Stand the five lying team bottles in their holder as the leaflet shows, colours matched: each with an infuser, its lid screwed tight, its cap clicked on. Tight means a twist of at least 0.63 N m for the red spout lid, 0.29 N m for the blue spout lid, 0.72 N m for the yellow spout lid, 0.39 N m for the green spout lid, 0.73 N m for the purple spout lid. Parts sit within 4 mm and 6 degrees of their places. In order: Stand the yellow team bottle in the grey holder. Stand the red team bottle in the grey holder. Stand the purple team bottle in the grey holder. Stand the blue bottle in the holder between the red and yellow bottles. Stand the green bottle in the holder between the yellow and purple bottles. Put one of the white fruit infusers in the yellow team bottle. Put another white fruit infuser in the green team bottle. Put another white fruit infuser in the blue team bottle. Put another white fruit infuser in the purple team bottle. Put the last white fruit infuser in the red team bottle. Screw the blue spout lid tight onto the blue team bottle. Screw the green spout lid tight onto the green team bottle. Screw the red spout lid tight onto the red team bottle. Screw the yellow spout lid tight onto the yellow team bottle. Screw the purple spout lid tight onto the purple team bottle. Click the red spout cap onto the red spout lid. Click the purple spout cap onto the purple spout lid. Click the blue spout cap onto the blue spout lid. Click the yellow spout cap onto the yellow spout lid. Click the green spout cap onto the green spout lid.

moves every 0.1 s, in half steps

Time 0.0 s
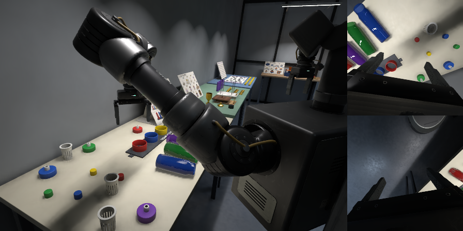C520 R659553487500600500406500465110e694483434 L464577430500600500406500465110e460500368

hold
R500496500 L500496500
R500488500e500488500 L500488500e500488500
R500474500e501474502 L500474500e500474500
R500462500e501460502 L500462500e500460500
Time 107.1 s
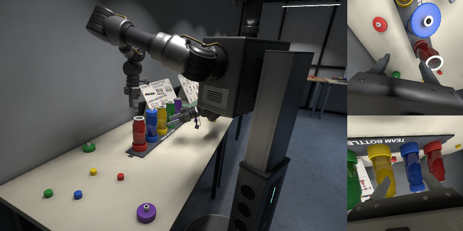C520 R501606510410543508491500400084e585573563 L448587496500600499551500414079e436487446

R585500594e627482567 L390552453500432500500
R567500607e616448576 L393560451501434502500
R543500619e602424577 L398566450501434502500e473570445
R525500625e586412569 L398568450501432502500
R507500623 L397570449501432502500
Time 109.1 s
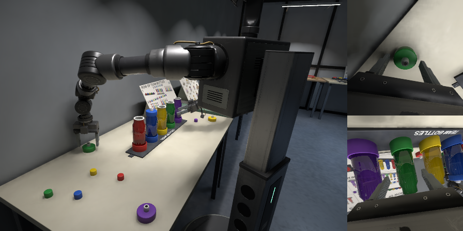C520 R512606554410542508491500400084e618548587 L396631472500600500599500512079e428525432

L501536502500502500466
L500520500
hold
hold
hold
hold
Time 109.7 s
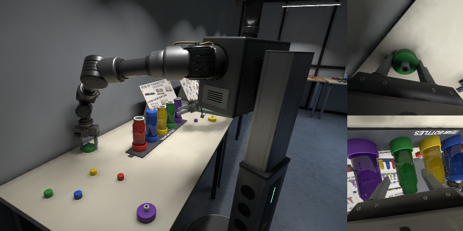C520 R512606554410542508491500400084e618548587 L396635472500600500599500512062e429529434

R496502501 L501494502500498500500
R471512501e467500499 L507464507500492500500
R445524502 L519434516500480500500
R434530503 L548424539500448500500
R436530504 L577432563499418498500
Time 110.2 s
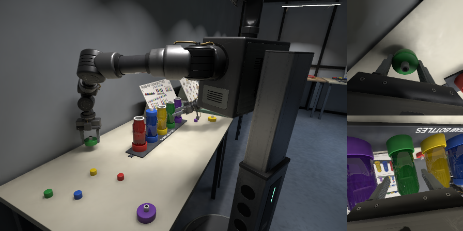C520 R503610555410542508491500400084e610550585 L400625476500600500596500528062e428523431

R449522505 L594434576499400498500e503476518
R465516503 L597434580500396500500e505476531
R483510500 L596434579500396500500e508476541
R494504499e493502497 L599434579499396498500e512460558
Re497496502 L598434578499394498500e519444570
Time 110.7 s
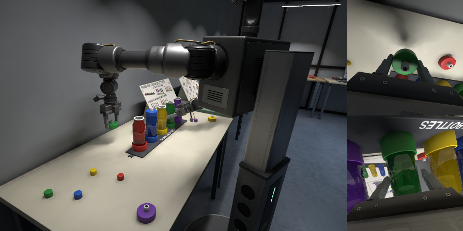C520 R495614555410542508491500400084e602552583 L424608495500600500539500592062e429516439

L598436578499396498500e526436577
L599434579499394498500e532438578
L596436579500394500500e541440584
L596438579500394500500e547442582
L598442578500394500500e554444582
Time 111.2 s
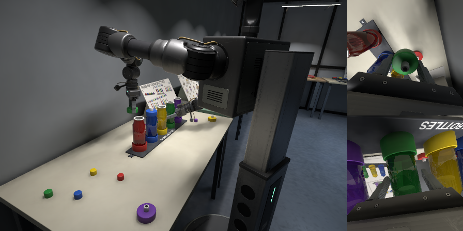C520 R495614555410542508491500400084e602551583 L448592514499600500452500588062e438501458

L599450579499394498500e559458583
L600458581500396500500e566468585
L602470584500396500500e573476585
L603478586502394499500e581482585
R500500500 L605490585502396499500e584500583
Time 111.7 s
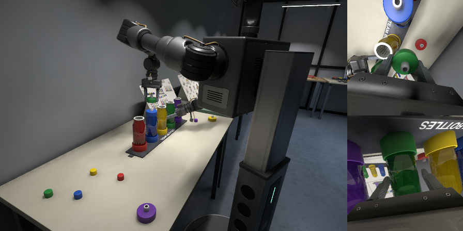C520 R495614555410542508491500400084e602551583 L474583535500600500401500515062e456493480

L605496585500396500500e593506581
L606500586500396500500e603518581
L601504583501402502500e605528575
L571518558503432500500e573534551
L537528530503464500500
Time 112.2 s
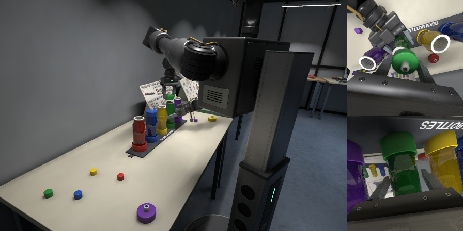C520 R496614555410542508491500400084e602551583 L498584554499600499421499439062e480497498

L510522510502486499500
hold
hold
L502500499
hold
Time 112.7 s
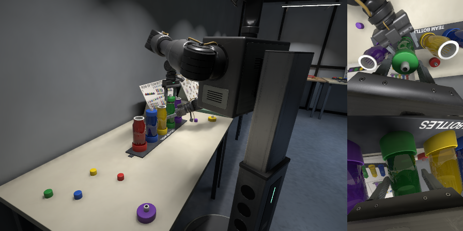C520 R495614555410542508491500400084e602551583 L500586555500600500425500434062e481500500

hold
L498504497
L498508494500502500500
L499516496
R500500500500498500464 L499522498
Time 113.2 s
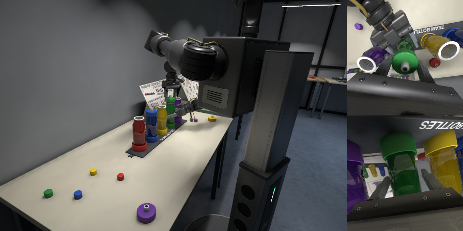C520 R495614555410542508491500400084e602551583 L499588555500600500424500435062e481501499

L500528500
L499528498500506500508
L498530497498536501500
L496530498497574502500
R497502500499500498500 L498528497495606503500e520486508
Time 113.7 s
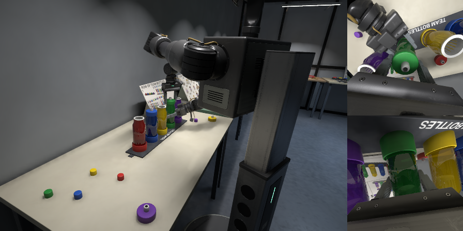C520 R495614555410542508492500400066e602551583 L499593555501600501411501454063e480503499

L498504501498620501500e517468503
L499504498500626500500
R500502500 L499504498500628500500
L498504501500628500500e508488501
L498502501500630500500e504500502
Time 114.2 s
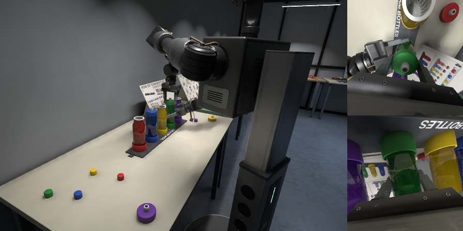C520 R495614555410542508491500400065e602551583 L499593555501600500417500556062e483497500

L498502501501630502500e501502502
L498502501500632500490e500500500
L498502501500630500500e504500502
L498502501500628500500e503498500
L498502501500628500500e500502500
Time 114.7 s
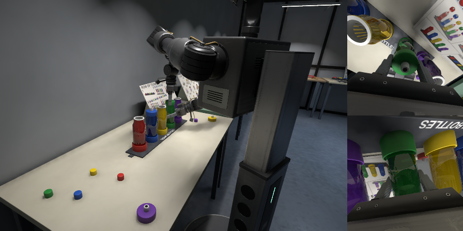C520 R495614555410542508491500400065e602551583 L499593555500600500514500599062e484497500

L498502501500628500500e500502500
L500502503500630500500e499500498
L500500503502630499500e500498500
L500500503502630499500e500500500
L501500502502630499500e497504500
